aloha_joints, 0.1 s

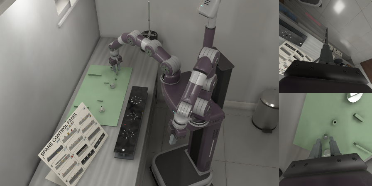R joints 62 64 9 60 0 47 18, 309 -652 882, -1 1 -100, 98 18 0, 28. L joints 37 -11 8 131 11 43 -45, 291 327 1146, 21 0 -98, 1 100 0, 0. Torso joints 761. Base. Camera 711 1081 2309, -23 -68 -69, -94 35 -3
[0.654, -0.194, 0.137, 2.281, 0.191, 0.758, -0.788, 0.00, 1.077, 1.124, 0.149, 1.052, -0.003, 0.824, 0.310, 0.30, 0.761, 0.000, 0.000, 0.000]

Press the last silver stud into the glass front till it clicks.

[0.654, -0.195, 0.136, 2.281, 0.191, 0.758, -0.787, 0.00, 1.072, 1.158, 0.157, 1.035, -0.002, 0.798, 0.314, 0.30, 0.761, 0.000, 0.000, 0.001]
